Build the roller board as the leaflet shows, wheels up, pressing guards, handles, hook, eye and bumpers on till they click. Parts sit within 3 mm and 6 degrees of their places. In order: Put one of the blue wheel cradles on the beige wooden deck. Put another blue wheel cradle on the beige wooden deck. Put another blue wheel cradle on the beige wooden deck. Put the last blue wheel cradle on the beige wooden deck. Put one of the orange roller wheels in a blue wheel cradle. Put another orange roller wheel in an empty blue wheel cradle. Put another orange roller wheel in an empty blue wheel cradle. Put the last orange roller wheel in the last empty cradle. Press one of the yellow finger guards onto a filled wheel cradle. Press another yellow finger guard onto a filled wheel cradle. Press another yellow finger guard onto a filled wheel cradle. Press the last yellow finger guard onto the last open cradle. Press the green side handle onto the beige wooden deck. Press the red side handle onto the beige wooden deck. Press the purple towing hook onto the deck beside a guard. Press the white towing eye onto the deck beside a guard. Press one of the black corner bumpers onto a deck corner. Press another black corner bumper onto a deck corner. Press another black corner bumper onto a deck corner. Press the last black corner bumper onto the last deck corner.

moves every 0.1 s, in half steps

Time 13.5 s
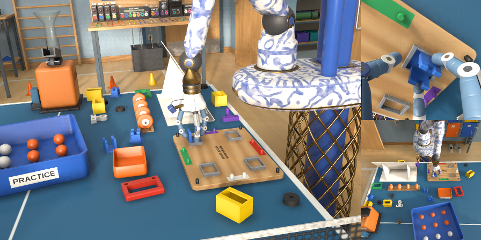C522 R505625539501600498481502598050t500460647i527512649m472512649e532485543

R500472500t500493500i507506498m493506498
R496450501500498500500t500495500i509507498m492507498
R464446500500496500500t500499500i506506498m495506498
R425458500502492499500t500502500i502503499
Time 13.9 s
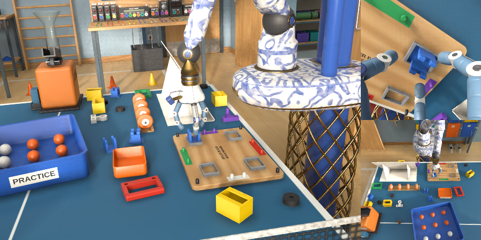C522 R502616539501600498480502598066t500454647i534518647m466518647e538481544

R401478500502490499500t500504500
R393492500501488502500t500505500m501500500
R392500501501486502500t500505500m501500500
R391504500501486502500
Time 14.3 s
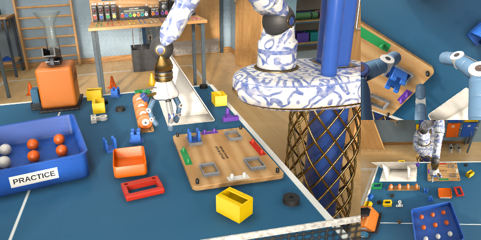C522 R483613539501600499472501596064t500459647i534519647m466519647e531487543

R391504500501486502500i499500500
R391504500499486503500
R392504501499486503500
R391506500499486503500
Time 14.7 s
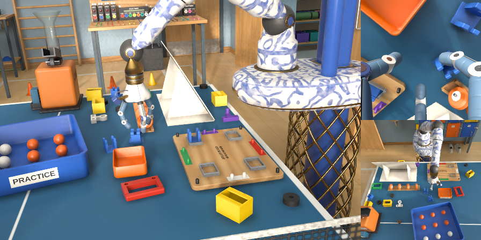C522 R460614538501600500462501593062t500461647i534519647m466519647e519501545

R391508500499488503500
R395512499499490503500
R415518500
R444524500
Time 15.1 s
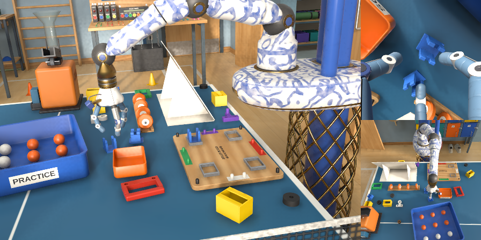C522 R438616538501600501454500589062t500461647i533519647m466519647e508520550

R471516500
R490506500
hold
hold
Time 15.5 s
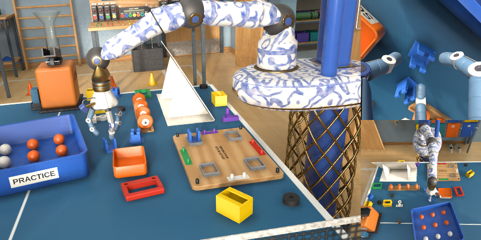C522 R432619538500600500454500589062t500461647i533519647m466519647e506526552

hold
hold
R504512492500498500500
R507522485
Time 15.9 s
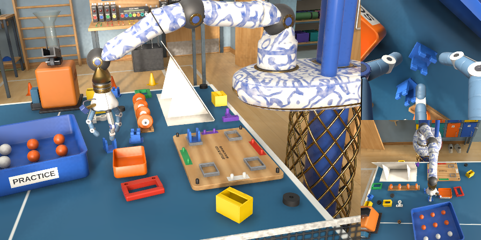C522 R433620537500600500454500589062t500461647i533519647m466519647e507526551

R505528487
R501528494
R500528500
R501524502
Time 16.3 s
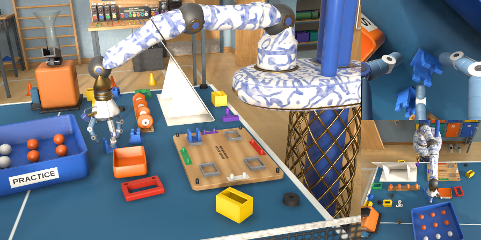C522 R433626536500600500454500589062t500461647i533519647m466519647e506530551

R501518502
R500512500
R499506498
hold
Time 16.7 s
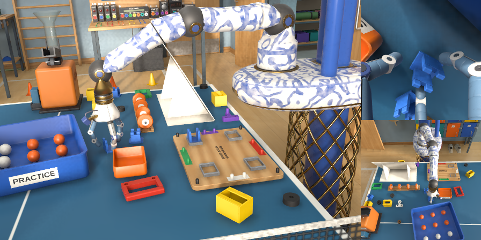C522 R433629535500600500454500589062t500461647i533519647m466519647e506533551

hold
R501500502
hold
R500500500i491495500m509495500
Ri491495501m509495501
Ri491495501m509495501
